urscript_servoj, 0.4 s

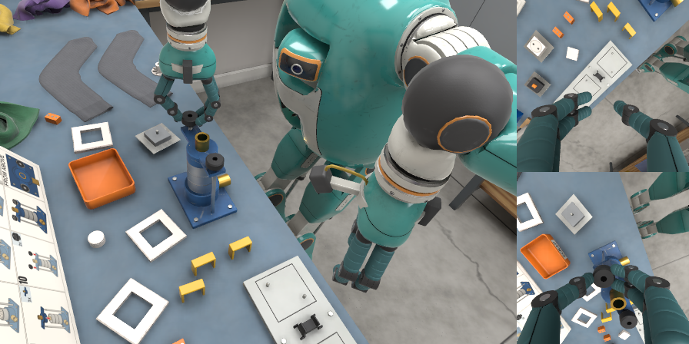R joints 112 32 -73 101 99 -90 -67, 391 46 184, 0 0 -100, -94 34 0, 21, tips 0 -20 144, 12 18 146, -12 18 146. L joints 6 93 35 120 -75 110 -100, 315 424 243, 0 0 -100, -72 -70 0, 30, tips 0 24 145, 12 -24 147, -12 -24 147. Torso joints 450. Base. Camera 560 542 629, -38 -55 -75, -89 45 12
servoj([1.9494, 0.5671, -1.2805, 1.7684, 1.7238, -1.5712, -1.1749]) # right
rq_move(212) # right
set_thumb([0.000, -0.020, 0.144]) # right
set_index([0.012, 0.018, 0.146]) # right
set_middle([-0.012, 0.018, 0.146]) # right
servoj([0.1061, 1.6172, 0.6175, 2.0973, -1.3031, 1.9197, -1.7451]) # left
rq_move(193) # left
set_thumb([0.000, 0.024, 0.145]) # left
set_index([0.012, -0.024, 0.147]) # left
set_middle([-0.012, -0.024, 0.147]) # left
set_torso([0.450])
set_base([0.000, 0.000, 0.0000])

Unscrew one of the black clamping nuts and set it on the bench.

servoj([1.9395, 0.5600, -1.2694, 1.7646, 1.7154, -1.5881, -1.5604]) # right
rq_move(241) # right
set_thumb([0.000, 0.010, 0.128]) # right
set_index([0.012, -0.007, 0.134]) # right
set_middle([-0.012, -0.006, 0.135]) # right
servoj([0.1058, 1.6172, 0.6183, 2.0983, -1.3029, 1.9204, -1.7443]) # left
set_thumb([0.000, 0.025, 0.145]) # left
set_index([0.012, -0.024, 0.146]) # left
set_middle([-0.012, -0.024, 0.146]) # left
set_base([0.000, 0.000, 0.0001])
